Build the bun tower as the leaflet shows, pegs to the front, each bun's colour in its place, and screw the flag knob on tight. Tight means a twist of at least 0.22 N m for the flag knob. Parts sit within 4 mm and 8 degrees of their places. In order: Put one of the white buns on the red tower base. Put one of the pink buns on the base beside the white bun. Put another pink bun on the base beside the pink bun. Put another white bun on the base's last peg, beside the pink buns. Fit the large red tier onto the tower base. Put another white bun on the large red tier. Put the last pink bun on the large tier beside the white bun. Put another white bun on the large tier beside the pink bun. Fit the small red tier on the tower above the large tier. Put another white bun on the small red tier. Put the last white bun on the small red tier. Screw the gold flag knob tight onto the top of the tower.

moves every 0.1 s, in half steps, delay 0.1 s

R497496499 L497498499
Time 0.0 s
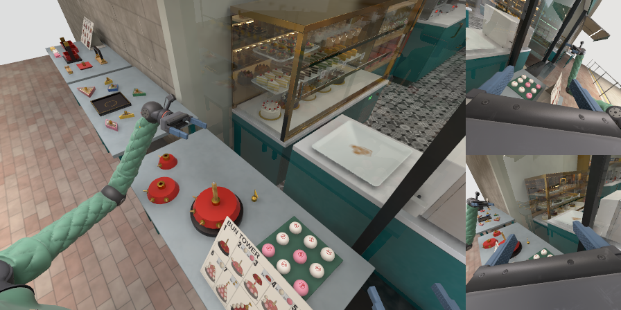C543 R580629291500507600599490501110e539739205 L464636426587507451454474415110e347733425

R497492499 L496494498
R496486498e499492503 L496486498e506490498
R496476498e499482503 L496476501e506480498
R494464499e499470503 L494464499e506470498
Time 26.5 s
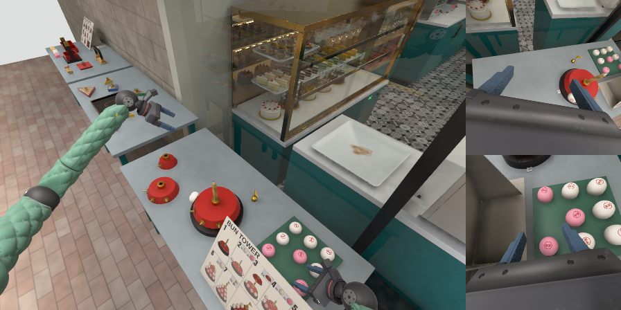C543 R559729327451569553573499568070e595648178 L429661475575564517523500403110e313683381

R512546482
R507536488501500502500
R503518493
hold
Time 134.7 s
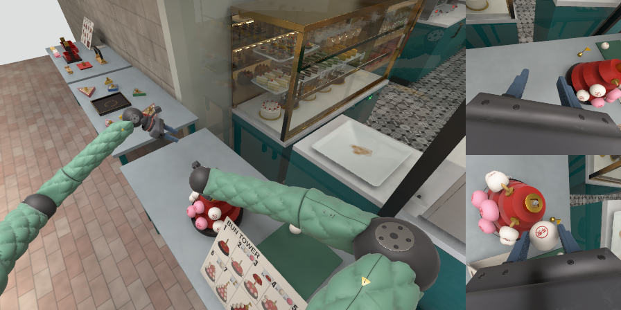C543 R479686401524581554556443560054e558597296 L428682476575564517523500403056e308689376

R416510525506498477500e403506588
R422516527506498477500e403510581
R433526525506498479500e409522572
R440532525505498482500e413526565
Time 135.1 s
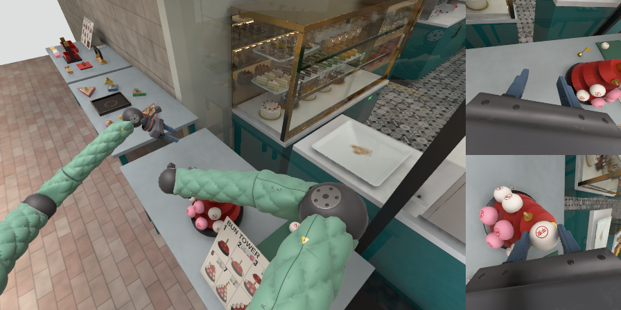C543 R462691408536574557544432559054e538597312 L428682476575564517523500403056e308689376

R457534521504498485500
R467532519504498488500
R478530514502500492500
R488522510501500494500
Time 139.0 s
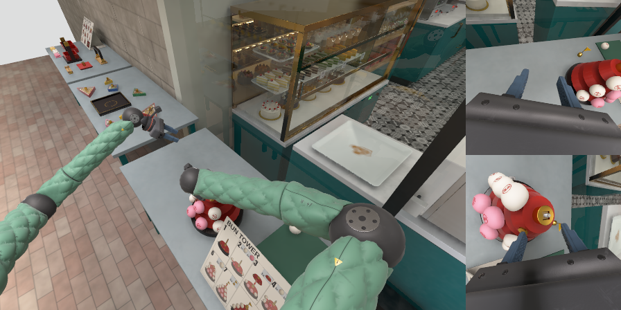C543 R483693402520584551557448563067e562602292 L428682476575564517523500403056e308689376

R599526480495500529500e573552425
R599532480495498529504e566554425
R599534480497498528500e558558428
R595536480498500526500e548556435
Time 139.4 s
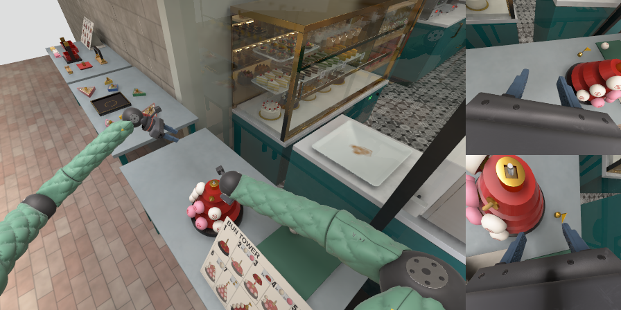C543 R504699398501588548566464566071e578611273 L428682476575564517523500403056e308689376

R592538480498500526500e540554440
R590538481499498527500e535560441
R593542482502498528500e532566440
R592544480503500527500
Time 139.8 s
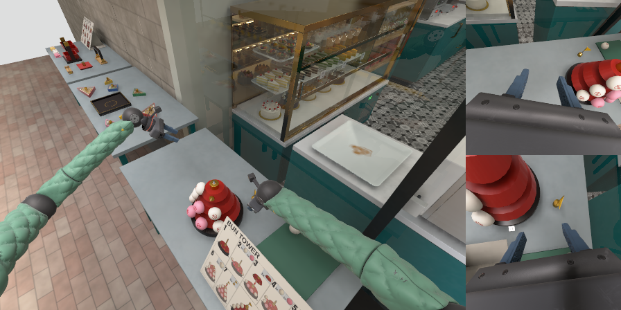C543 R525708395483587547572479566071e587623257 L428682476575564517523500403056e308690376

R594544479502500525500
R589544479504500524500
R586544481507500524500
R587548479508502523500
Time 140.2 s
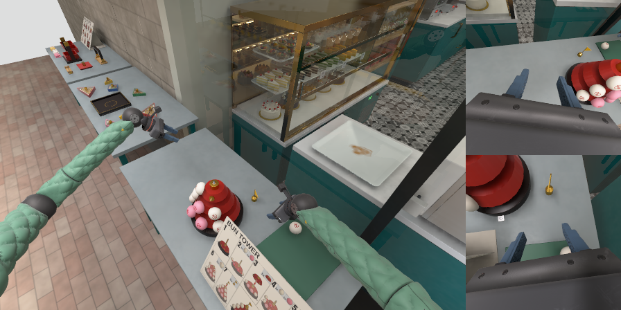C543 R545719391466581549574491566071e592638244 L428682476575564517523500403056e308689376

R579548481510502519500
R569550485509502518500
R557548489509504513500
R548544492508504512500
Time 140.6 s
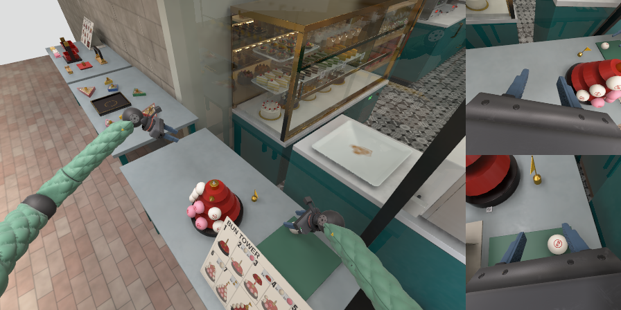C543 R562730387456572554576498565071e592654235 L428682476575564517523500403056e308689376

R534538497506502508500
R522532497505502504500
R511516498504502502500
hold
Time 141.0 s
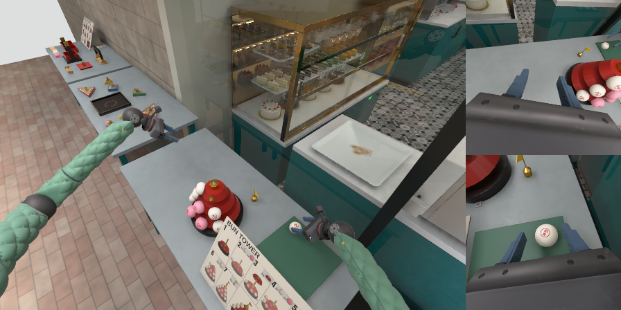C543 R569738387453567558577500563071e591661234 L428682476575564517523500403056e308689376

hold
hold
hold
hold
R497508502e490508525
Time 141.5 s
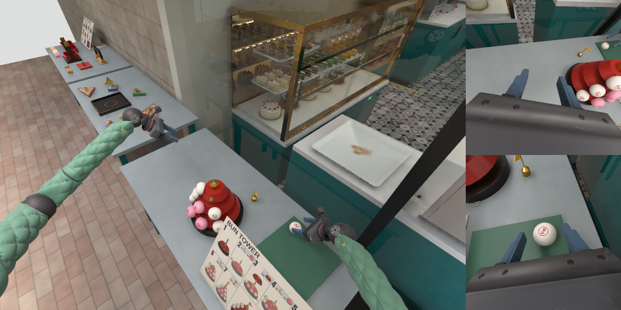C543 R569738387453567558578500563071e591661234 L428682476575564517523500403056e308689376

R493520504
R492526506
R492530506
R492526506500500500500
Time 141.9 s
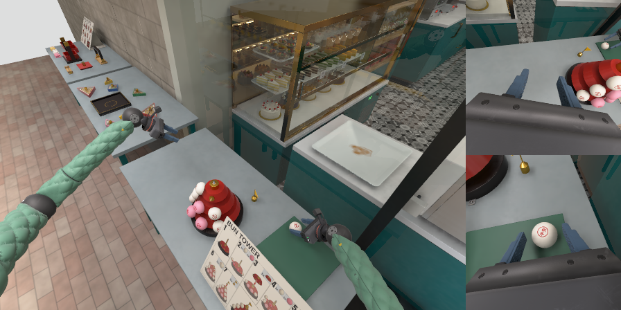C543 R567744389453567558578500563071e589664237 L428682476575564517523500403056e308689376

R492522503
R496512501
hold
hold
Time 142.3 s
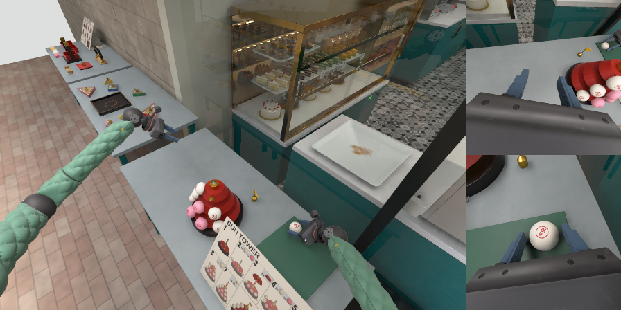C543 R566748390453567558577500563071e588666238 L428682476575564517523500403056e308689376

R501496497500500500460
R501496497500500500460
R501498497500500500460
R501498497500500500460
R501498497500500500490
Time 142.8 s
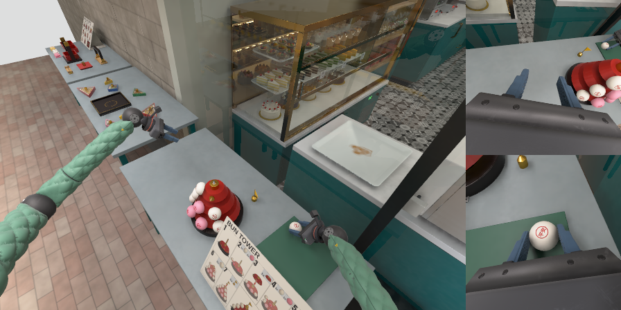C543 R566748389453567558577500563052e588666238 L428682476575564517523500403056e308689376

R501498497500500500490
R501498497500500500490
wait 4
R496478498499498498500
R493458497498494497500
R486446497500490493500
R479444494499484491500
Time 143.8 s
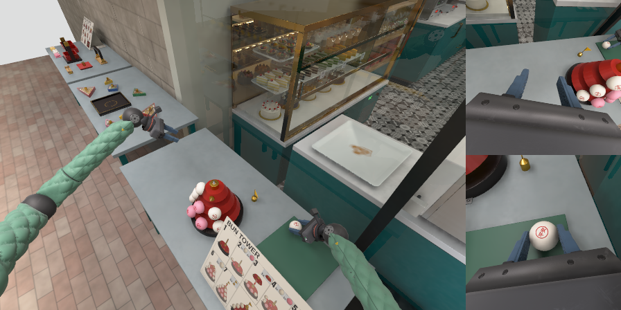C543 R565743389453568556575499566052e590661238 L428682476575564517523500403056e308689376

R474444493498478487500
R468448495498474482500
R464456493497472481500
R462460494497470481500e494464542
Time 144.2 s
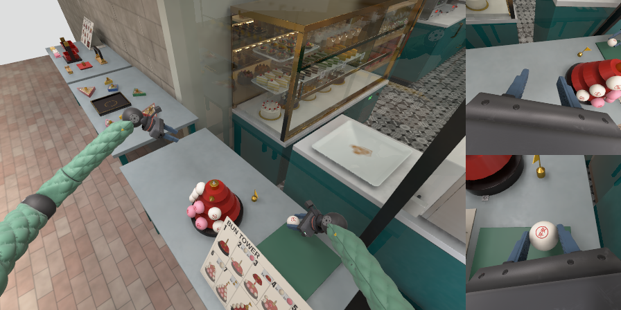C543 R559731389452574547563492578052e591653241 L428682476575564517523500403056e308689376

R461464492497468481500
R461464492497468478500
R460466490497468478500
R460468490497468481500
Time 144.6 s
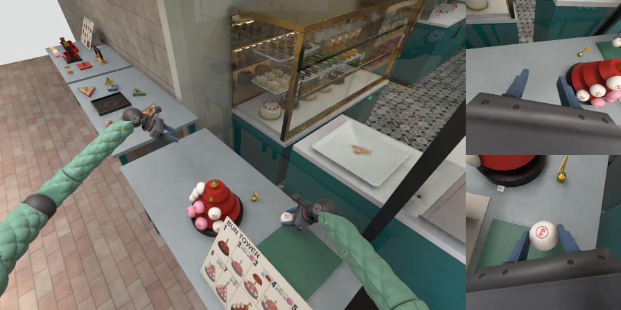C543 R550724387455583534541485590052e590644247 L428682476575564517523500403056e308689376

R460470490497468481500
R460470490496468479500
R460472493497468478500
R458472492497466478500
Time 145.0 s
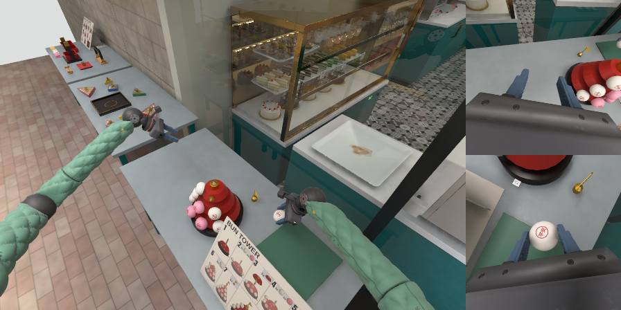C543 R541718386462590521515483597052e589637254 L428682476575564517523500403056e308689376

R457474490497468481500
R458472492497470481500
R460476490497468481500e477472551
R460476493497468481500 Le521506506
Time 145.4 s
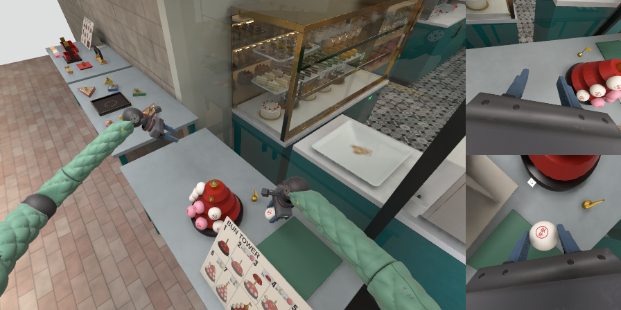C543 R532713385473596511488485598052e586630261 L428682476575564517523500403056e308689376

R460476493498468479500
R458480492497468478500
R458478492496468479500
R460480493497468481500
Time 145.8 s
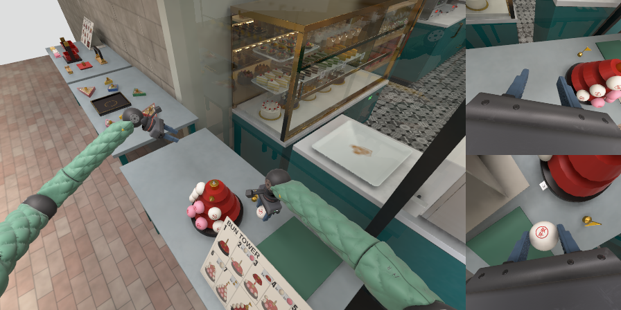C543 R523709384486599504462491592052e581623270 L428682476575564517523500403056e308689376

R460480493498468479500e466470554
R460482493498470479500
R458482494497470481500
R458484494497468481500
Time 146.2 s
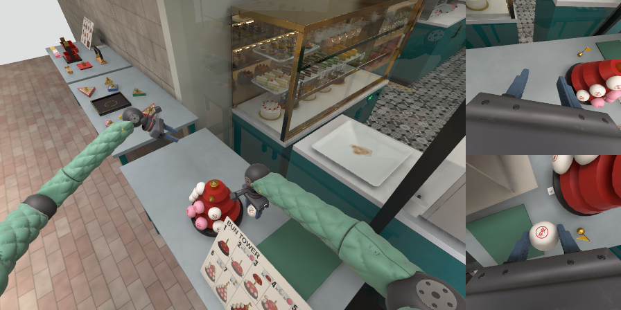C543 R514705383502600501441500581052e576616278 L428682476575564517523500403056e308689376

R459484496496468479500
R459486496496468479500
R459486496497468481500
R459486496498468479500
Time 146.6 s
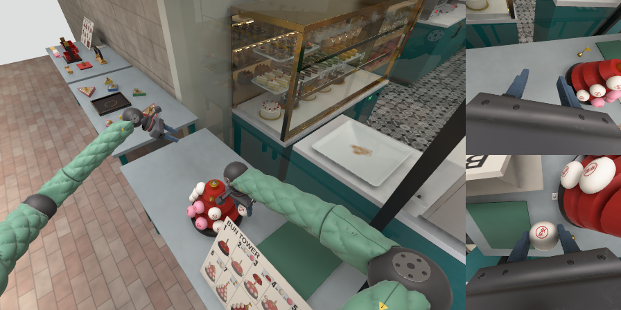C543 R504703383517599500424513563052e568610287 L428682476575564517523500403056e309689376

R457488497498468479500
R460490498497468481500
R460490498497468481500
R460492498497468481500
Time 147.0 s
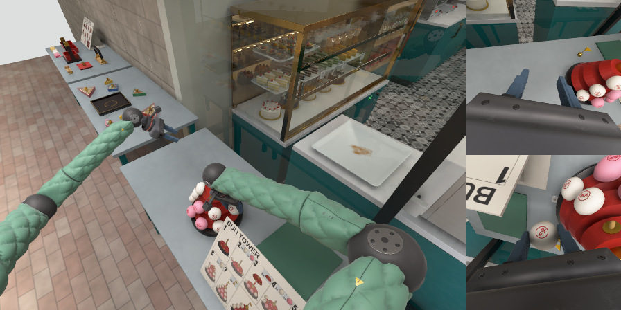C543 R495701383532595504414527542052e560604296 L428682476575564517523500403056e309689376

R460492500498468479500
R460492500498468479500
R460494500497468481500e445482544
R461496502497468481500
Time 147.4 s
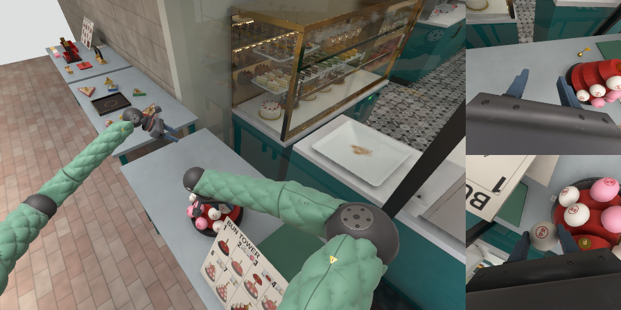C543 R486700383544589511411542520052e550598304 L428682476575564517523500403056e309689376

R461496507497468481500
R462498508497470481500
R466500510498472482500
R469502511499476484500
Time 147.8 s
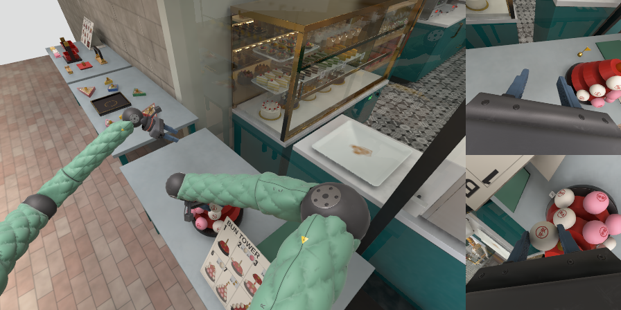C543 R478700386553582520416555498052e539594311 L428682476575564517523500403056e309689376

R473504513498480487500
R480502513499484491500
R490502507499492496500
R497498499
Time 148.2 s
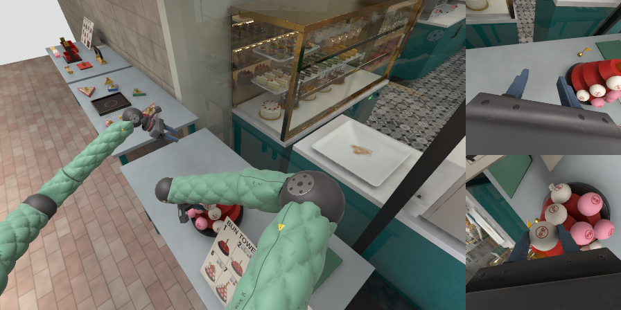C543 R472701389557578527423562486052e533594315 L428682476575564517523500403056e309689376

hold
R501496497
R499498498
R502502506
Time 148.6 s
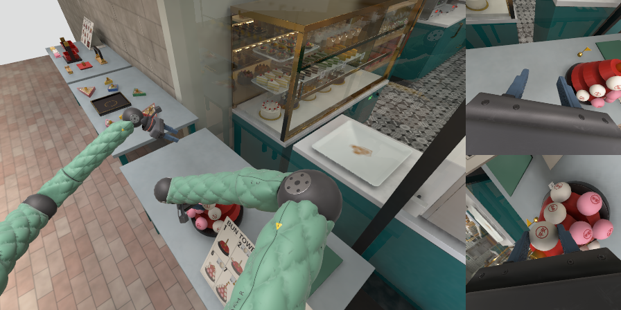C543 R472701389557578527423562486052e533594315 L428682476575564517523500403056e309689376

R504506514
R507510522
R507510524
R504508521
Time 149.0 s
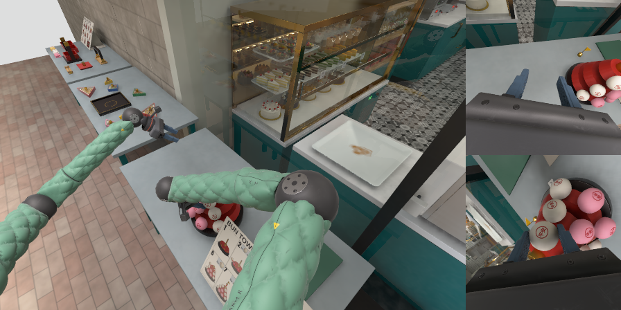C543 R473704393557578527423562486052e531596316 L428682476575564517523500403056e309689376

R503506515
R503502508
hold
hold
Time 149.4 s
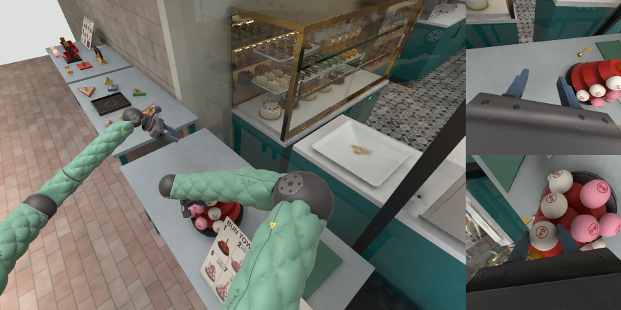C543 R474705396557578527423562486052e531597317 L428682476575564517523500403056e309689376

hold
R503498501500498500510
hold
hold
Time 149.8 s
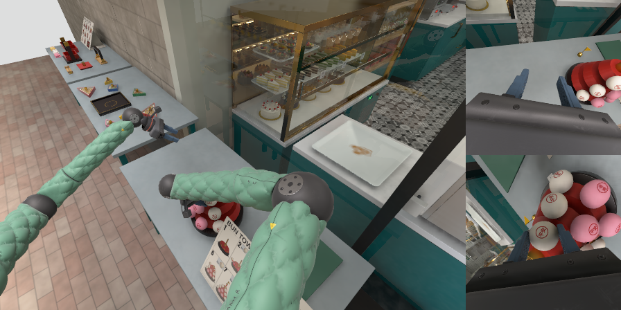C543 R474705396557578527423562485052e531597317 L428682476575564517523500403056e309689376

hold
hold
hold
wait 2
R499498496
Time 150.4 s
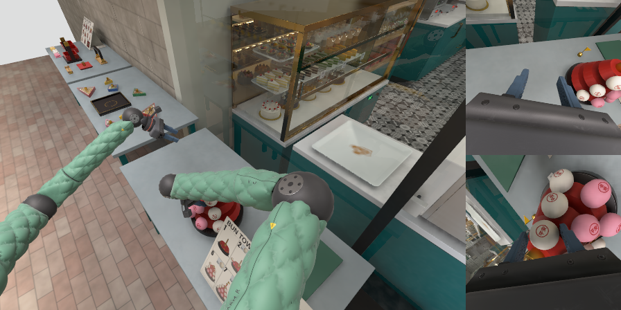C543 R474705397557578527423562485062e531597317 L428682476575564517523500403056e309689376

hold
hold
hold
hold
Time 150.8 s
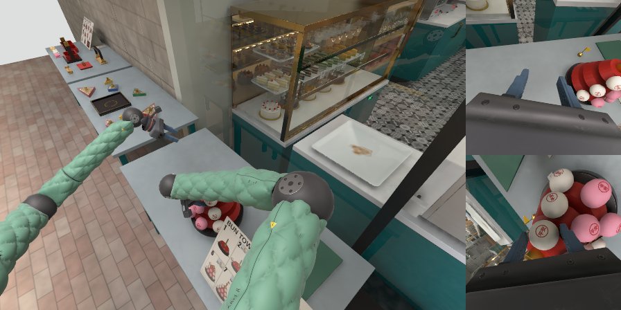C543 R474705397557578527423562485062e531597317 L428682476575564517523500403056e309689376

R495488489500502500500
R491476479501504502497
R489464476504506502500
R492454477504510502500
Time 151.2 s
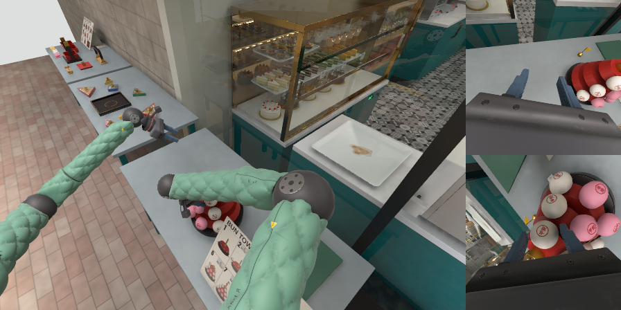C543 R472702394557578526422561487061e531594316 L428682476575564517523500403056e309689376

R493444478505518504500
R495436482506524506496
R498428487507528507500
R500426493508532509500
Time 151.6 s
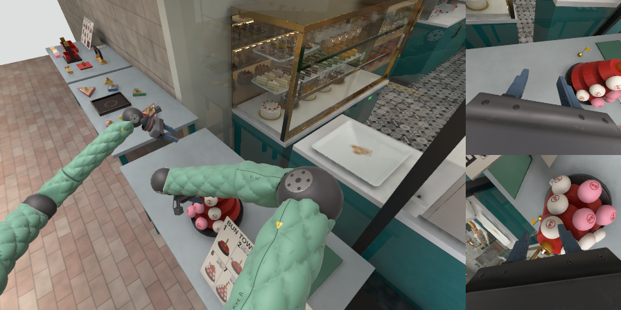C543 R471690390558579522419559501055e533588313 L428682476575564517523500403056e309689376

R507434500508532509500
R516442506508534509500
R528452513508534509500
R535466520507534507500
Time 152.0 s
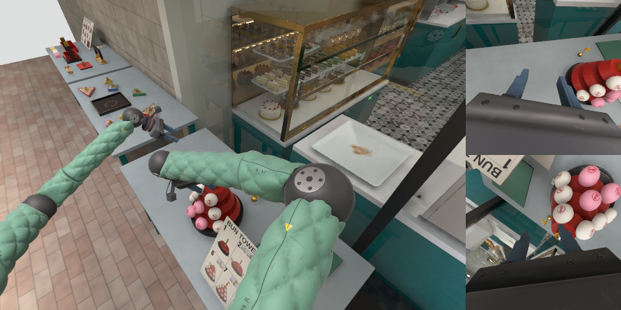C543 R473676391556582512419552526055e535585310 L428682476575564517523500403056e309689376

R545480528508534509500
R554490534510532508500
R560496540510532508500
R561498541510534508500
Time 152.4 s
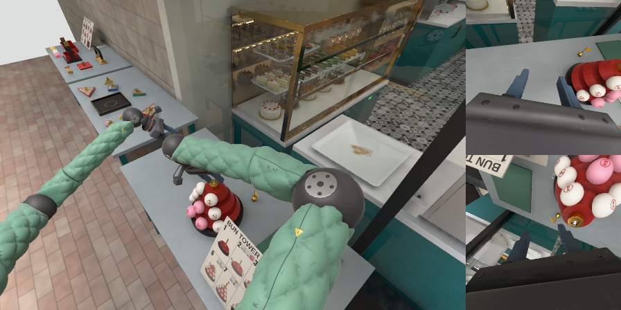C543 R484673399553585504425545549055e539588309 L428682476575564517523500403056e309689376

R560498540510534508500
R557498539510532508500
R558498541511534509500
R557498539510532508500
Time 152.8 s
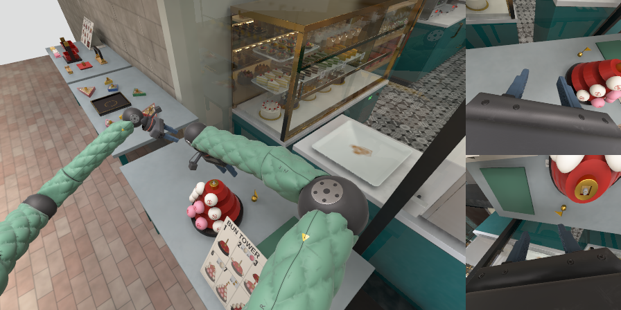C543 R496673408548588497438536570055e542593309 L428682476575564517523500403056e309689376

R561498541510534508500
R559498542509534511500
R558498541508532509500
R558498541510532508500
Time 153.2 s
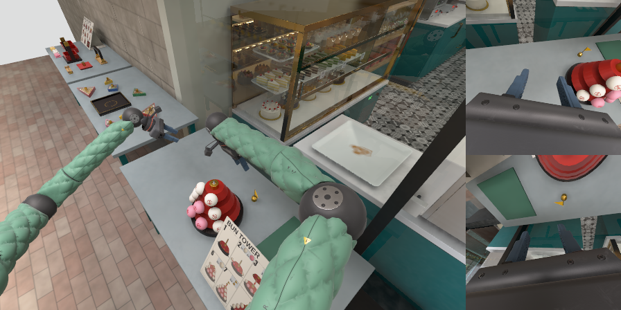C543 R510674418539591491456527586055e542599310 L428682476575564517523500403056e308689376

R554502538512532507500
R552510535510534508500
R539520527510534508500
R530532521511534509500
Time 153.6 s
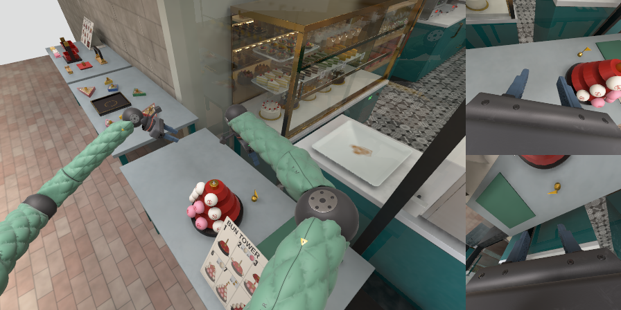C543 R521675427531594488478519596055e541605312 L428682476575564517523500403056e308689376

R518548512510532508500
R510560508510534508500
R501568502510534508500
R498572497510534508500
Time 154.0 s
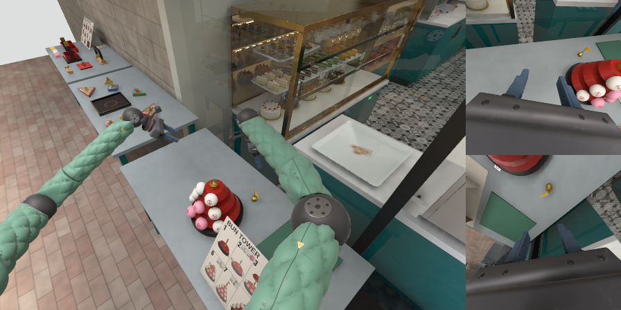C543 R525687430522597488503511599055e542615313 L428682476575564517523500403056e308689376

R496572498511532509500e487558513
R498574497511532509500
R499570498510532508500
R498572497510534508500
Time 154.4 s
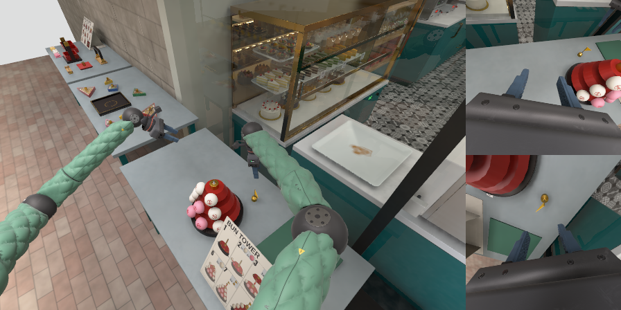C543 R524704430513599491527505596055e544624312 L428682476575564517523500403056e308689376

R498570497510534508500
R499568498508532509500
R497560499508530509500
R496548498510528508500
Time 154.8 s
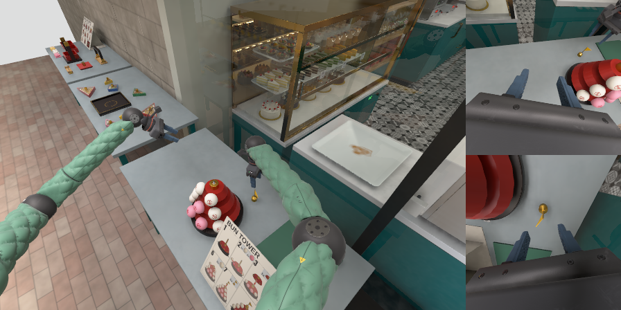C543 R523719431506600494548502588055e545632311 L428682476575564517523500403056e308689376

R498540497509524506500
R499528498506518506500
R501514497502510503500
R501502497
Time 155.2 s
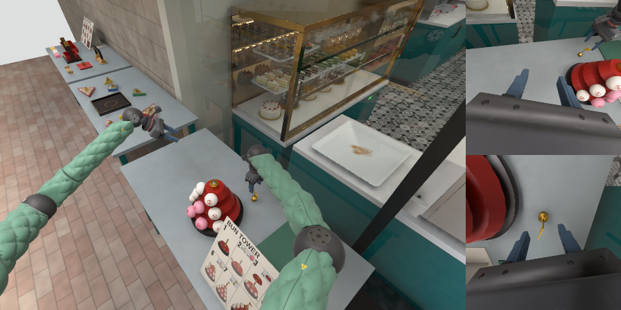C543 R523729431500600500564500577055e546639310 L428682476575564517523500403056e308689376

hold
hold
hold
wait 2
R501494494
